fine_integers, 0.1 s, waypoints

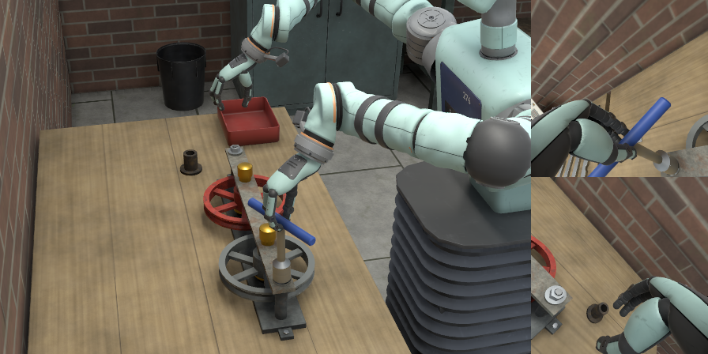R 507 -299 172, 0 0 -100, 100 0 0, 39, tips 13 13 104, 18 65 105, 3 65 105. L 519 227 227, 0 0 -100, -88 -48 0, 10, tips 13 -30 106, 20 -53 107, 3 -52 107. Base. Camera 767 1246 970, -18 -83 -53, -98 21 0
50678,-29920,17182,22182,22241,20,3908,1251,1342,10444,1819,6521,10507,299,6499,10542,51900,22700,22699,26991,-15991,26,1019,1347,-2976,10596,2031,-5268,10733,341,-5241,10712,0,0,0

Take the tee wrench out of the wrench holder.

50663,-29963,17173,22010,22368,-37,3886,1272,1354,10448,1894,6496,10522,295,6491,10547,51901,22670,22168,26562,-16692,9,1025,1347,-2876,10596,2031,-5368,10733,341,-5341,10712,23,-31,-3
